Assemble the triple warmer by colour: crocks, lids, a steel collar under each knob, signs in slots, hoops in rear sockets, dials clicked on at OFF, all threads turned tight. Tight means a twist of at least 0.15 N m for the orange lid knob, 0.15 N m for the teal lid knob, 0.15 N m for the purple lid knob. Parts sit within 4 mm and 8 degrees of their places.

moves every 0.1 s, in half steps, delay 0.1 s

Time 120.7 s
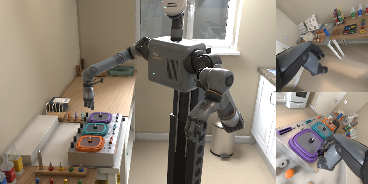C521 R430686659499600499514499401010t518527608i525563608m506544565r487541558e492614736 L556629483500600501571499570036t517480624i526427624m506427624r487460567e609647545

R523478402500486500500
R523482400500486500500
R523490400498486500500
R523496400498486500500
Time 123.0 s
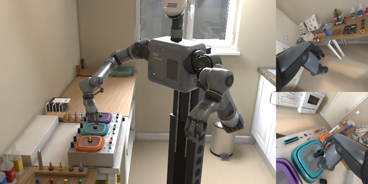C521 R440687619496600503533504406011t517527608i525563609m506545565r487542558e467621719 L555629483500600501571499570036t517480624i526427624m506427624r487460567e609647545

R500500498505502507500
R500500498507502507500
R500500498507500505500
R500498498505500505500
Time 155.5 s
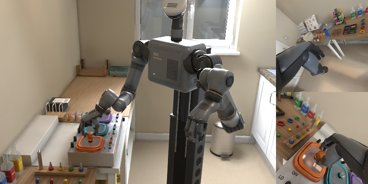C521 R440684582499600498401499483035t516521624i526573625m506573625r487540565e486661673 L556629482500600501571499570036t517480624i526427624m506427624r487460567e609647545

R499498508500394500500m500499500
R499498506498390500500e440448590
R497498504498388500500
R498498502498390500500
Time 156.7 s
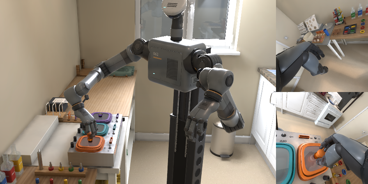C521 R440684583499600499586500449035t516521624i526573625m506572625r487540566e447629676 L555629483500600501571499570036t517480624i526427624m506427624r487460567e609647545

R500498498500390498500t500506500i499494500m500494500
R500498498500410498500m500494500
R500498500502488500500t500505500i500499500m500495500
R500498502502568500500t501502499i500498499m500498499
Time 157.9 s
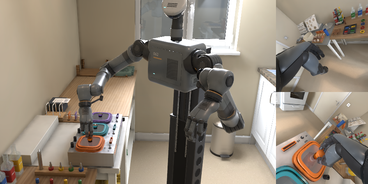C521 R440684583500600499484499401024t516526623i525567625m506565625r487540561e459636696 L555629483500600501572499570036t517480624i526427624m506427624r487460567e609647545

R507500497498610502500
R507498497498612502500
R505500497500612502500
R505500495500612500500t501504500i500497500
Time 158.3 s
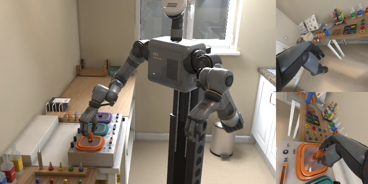C521 R440684583500600498423499436024t516526623i525568625m506565625r487541559e476654688 L555629483500600501571499570036t517480624i526427624m506427624r487460567e609647545

R503500494500610500500t500501500i500499500m500499500
R503500496500588502500t500499500i500501500m500501500
R502498498500512502500t500499500i500502500m500502500e501502490
R502498500500434500500t501498500i500503500m500502500
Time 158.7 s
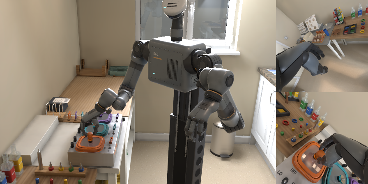C521 R440684582500600498404499473027t515524624i525569625m506567625r487541559e483660675 L556630482500600501571499570036t517480624i526427624m506427624r487460567e609647545

R499500504500398500500t501498500i500503500m500502500
R497500506500390500500t500496500i500503500m500504500e438444588
R497498504500390500500t500498500m500505500r500500501
R498498502498392500500r500499504
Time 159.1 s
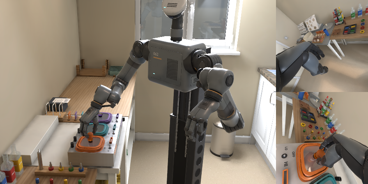C521 R440684583499600499444499417033t516522624i526572625m506571625r487541559e471649692 L555629483500600501571499570036t517480624i526427624m506427624r487460567e609647545

R498498500498390498500t501499500
R496498499498390498500
R494496501498390498500
R494496501500392498500r500500501e443454449
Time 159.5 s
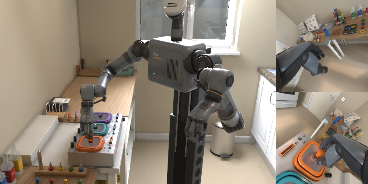C521 R440684584499600499532500405035t517521624i526573625m506573625r487540563e453631694 L555629483500600501571499570036t517480624i526427624m506427624r487460567e609647545

R498496498500390498500
R503498496498388498500
R501496496498390498500
R501498496500390498500t500504500i500495500m500496500r500500503
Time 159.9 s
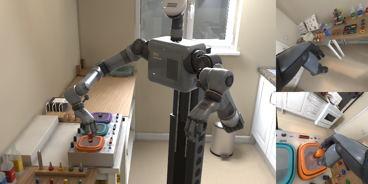C521 R439684583499600498591500458035t517521624i526572625m506573625r487540564e446627677 L555629483500600501571499570036t517480624i526427624m506427624r487460567e609647545

R501498496502390498500t500505500i499494500m500494500
R500498498502398500500t500505500i499494500
R500498498502440500500t500505500i500500499m500494499
R500498500502480500500t500504500
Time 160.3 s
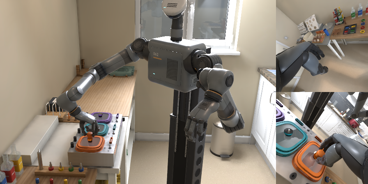C521 R440684583499600499599501514026t517526624i525569625m506567625r487540567e444625659 L556629482500600501571499570036t517480624i526427624m506427624r487460567e609647545

Rt500502499i500495499m500498499
Rt500503499r500500498
Rr500500497
hold
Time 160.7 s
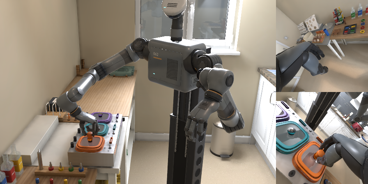C521 R440684583499600499599501515024t516526623i525568625m506566624r487540565e444625658 L556629483500600501571499570036t517480624i526427624m506427624r487460567e609647545

R500500500500528500500r500500497
R500500502500572500500
R499500506500602500500
R499500506498610500500t502504499r500501498e512508605
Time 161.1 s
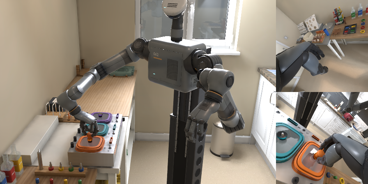C521 R440684583499600500596501471024t516526623i525567625m506566624r487540562e445627670 L555629483500600501571499570036t517480624i526427624m506427624r487460567e609647545

R499500504498610500500m500498499
R500500502500610500500t502504499m500497499r500501498
R500502502500610500500
R500502502498608502500e540516573
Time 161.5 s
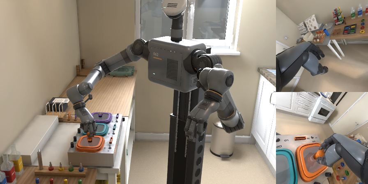C521 R440684583500600500544500410024t517526623i525567625m506566624r487542560e450628690 L556629483500600501571499570036t517480624i526427624m506427624r487460567e609647545

R502500500498606502500
R504500501498608500500e567568526
R504502499498610500500
R505502497498610502500
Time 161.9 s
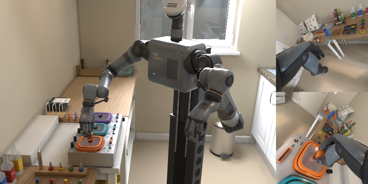C521 R440684583501600498466499406024t517526623i525567625m506566624r487542560e463640696 L555629483500600501571499570036t517480624i526427624m506427624r487460567e609647545

R505500497500610502500
R503500496500610502500
R501502496502610500500t500502500i500498500m500499500
R501500496502610500500t500501500i500501500m500501500
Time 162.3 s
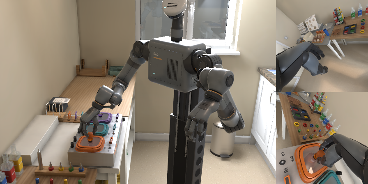C521 R440684583500600497408499460024t517525623i525567625m506566624r487542560e478656682 L556629483500600501571499570036t517480624i526427624m506427624r487460567e609647545

R503500496502562502500t500499500
R502500498502474502500t501499500i500502500m500502500e486490524
R500500502500412500500t501498500i500503500m500502500
R499500508500394500500t500497500i500503500m500503500
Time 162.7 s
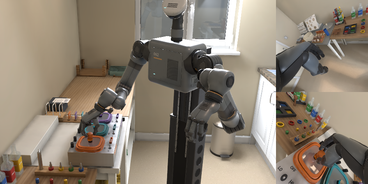C521 R440684583500600498415499448029t517524623i526569625m506568624r487542560e477656682 L556629483500600501571499570036t517480624i526427624m506427624r487460567e609647545

R499498506500390500500t500497500i500503500m500503500e437434582
R500498502500390500500t500498500i500503500m500503500r500499502
R498498498498390500500i500502500
R498498498498390498500
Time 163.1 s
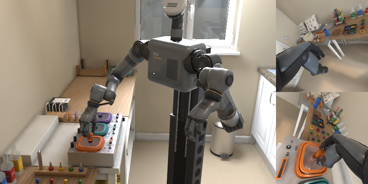C521 R440684583499600499480499402034t517521623i526573625m506572624r487541562e462640696 L555629483500600501571499570036t517480624i526427624m506427624r487460567e609647545

R496498501500392498500r500500502
R495498503500394498500r500500503
R496496499498394498500r500500504e454468443
R499496496498392498500i500499499
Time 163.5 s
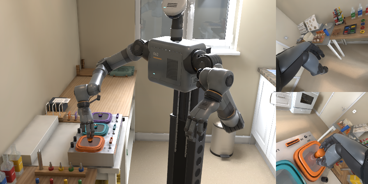C521 R439684584499600499556500417035t517521623i526574625m506572624r487541565e448626690 L555629483500600501571499570036t517480624i526427624m506427624r487460567e609647545

R503496494498390498500
R503498496500390498500i500499500
R503498496502388498500t500504500i500496500m500495500
R501498496502388498500
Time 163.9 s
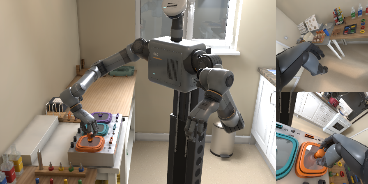C521 R439684583499600499599501484031t517523623i526571625m506570625r487541566e444625670 L555629483500600501571499570036t517480624i526427624m506427624r487460567e609647545

R501498496500428500500t500504500i500495500m500495500
R502500500500516500500t500504500i500501500m500501500
R501500504502582500500i500501500
R501498508500608500500t501500500i500499500m500499500e509504599
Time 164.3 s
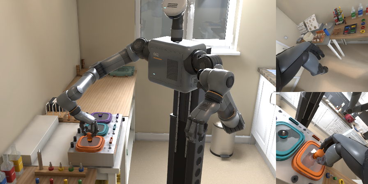C521 R439684583499600499597501475027t517526623i526570625m506569625r487541566e444625669 L556630482500600501571499570036t517480624i526427624m506427624r487460567e609647545

R501498506498612500500t501503499i500496499m500496499r500500499
R502500502498612500500r500500497
R500502498500608500500t500503499m500496499
R500500498500604500500r500500497
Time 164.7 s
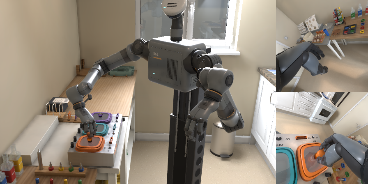C521 R440684584499600500539500408025t517527623i525568624m506567624r487541563e448625689 L556629483500600501572499570036t517480624i526427624m506427624r487460567e609647545

R502500498498602500500i500498500r500500497e542528555
R504500499496602499500
R504500499498602502500r500501498
R504500499500606502500t501504500r500501498e579596486
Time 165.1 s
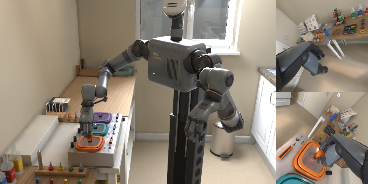C521 R440684583500600499474499403024t517526623i525568624m506567625r487541561e459635697 L555629483500600501571499570036t517480624i526427624m506427624r487460567e609647545

R503500496500610502500
R503500496500612500500
R503502496500610500500t501503500i500499500m500498500
R503502496500610502500t500501500i500499500m500499500e551556403
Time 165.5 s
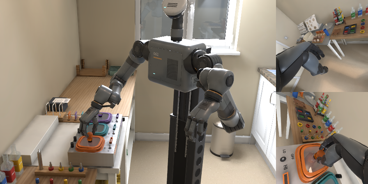C521 R440684583500600497407499462025t517526624i525568624m506567625r487542559e475654685 L556629483500600501571499570036t517480624i526427624m506427624r487460567e609647545

R503502496502600502500t500499500i500501500m500501500
R503502496502560500500t500498500i500502500m500502500
R503500496502522500500i500503500m500502500
R502500500t500497500i500503500m500502500
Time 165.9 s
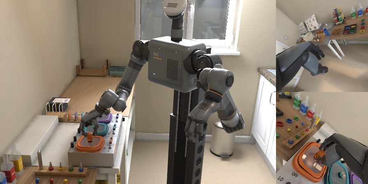C521 R440684582499600497400499499028t517525624i526570625m506569625r487542559e480659672 L556629482500600501571499570036t517480624i526427624m506427624r487460567e609647545

Rm500503500
hold
Rr500499502
R500500498502470498500t500499500r500499505
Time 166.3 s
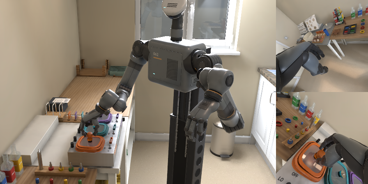C521 R440684583499600497400499499033t516523624i526572625m506572625r487542560e480659671 L555629483500600501571499570036t517480624i526427624m506427624r487460567e609647545

R500500500500426498500i500501500r500499505e467474572
R501500504500400500500t500499500r500500505
R501498508498392500500r500500503
R499498506498390500500e437426584
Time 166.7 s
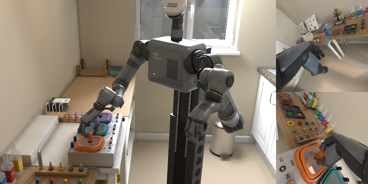C521 R440684583500600498428498430034t516522624i526572625m506572625r487541566e472651688 L555629483500600501572499570036t517480624i526427624m506427624r487460567e609647545

R498498502498390500500
R498500500500390500500t500499500
R496498499500394498500
R496498501500396498500
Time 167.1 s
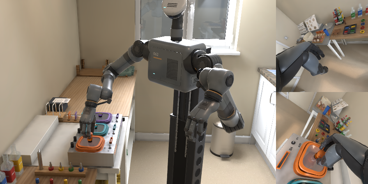C521 R440684583499600499491499400034t516521624i526573625m506572625r487541566e455631697 L555629483500600501571499570036t517480624i526427624m506427624r487460567e609647545

R496496501498398498500e445440465
R496498501498400498500
R500496498498396498500
R501496496500390498500
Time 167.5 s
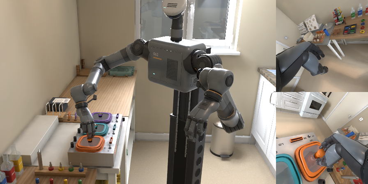C521 R439684584499600499562500421035t516521624i526573625m506572625r487541566e446623686 L555629483500600501571499570036t517480624i526427624m506427624r487460567e609647545

R501498494500388498500
R503498496500388498500t501505500i500496500m500495500
R503498496502388498500m500494500
R502498498502422498500t500505500i500495500m500494500
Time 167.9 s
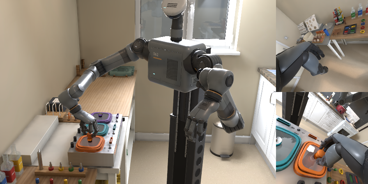C521 R439685583499600498600501492028t517524624i526570625m506569625r487541566e442623665 L555629483500600501571499570036t517480624i526427624m506427624r487460567e609647545

R502498500502506500500t500504500i500495500m500495499
R501500504500578500500t500501500i500499500m500499499
R499500506500604500500t501505499i500499500m500498499r500500499
R499500506500610500500r500500497e513496601
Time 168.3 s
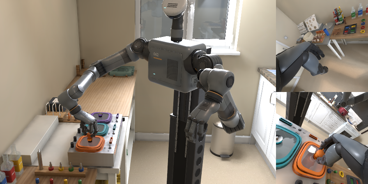C521 R440684583499600499586500449025t516526624i525568625m506567625r487541566e444624674 L555629483500600501571499570036t517480624i526427624m506427624r487460567e609647545

R500500502500610500500t501506499i500498499m500496499
R502500500500610500500t501504499i500497499m500495499r500500497
R504500501498606500500r500500497e539520577
R504500501498602502500e554550559
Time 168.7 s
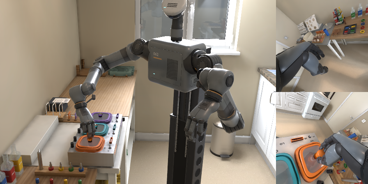C521 R440684583500600499523499403024t517526623i525568624m506566625r487541562e449624692 L556629483500600501571499570036t517480624i526427624m506427624r487460567e609647545

R504500501498602502500t501505499r500501498
R504500501498604500500r500501498e571582515
R506500499498606500500
R507502497500610502500
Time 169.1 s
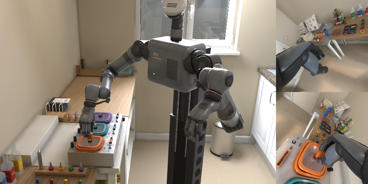C521 R440684583501600498448498414024t517526623i525568624m506566625r487542560e463641696 L555629483500600501571499570036t517480624i526427624m506427624r487460567e609647545

R505502497500612502500
R505500497500610500500t501504499i500499500m500497499
R503500494502610500500t500501500m500499500
R503500494502594500500t500499500i500501500m500501500
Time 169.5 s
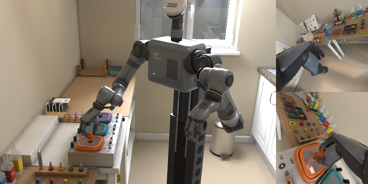C521 R440684583500600497405499470024t516526623i525568625m506566625r487542560e477657680 L555629483500600501572499570036t517480624i526427624m506427624r487460567e609647545

R505500497502520502500t500499500i500502500m500502500e505504481
R502500500502438502500t501498500i500503500m500502500
R501500504500398500500t500497500i500503500m500502500
R499500506500392498500t500496500i500503500m500503500
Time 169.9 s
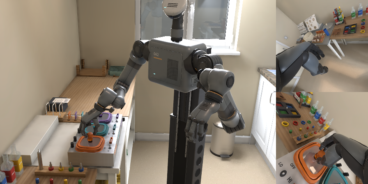C521 R440684583499600498415499448029t517524623i526570625m506569625r487542560e474653686 L556629483500600501571499570036t517480624i526427624m506427624r487460567e609647545

R497498504500390500500t500498500i500501500e432424573
R498498502500390500500m500503500r500500501
R498498500500392500500t500499500i500501500m500502499r500499504
R496498499498396498500r500499505
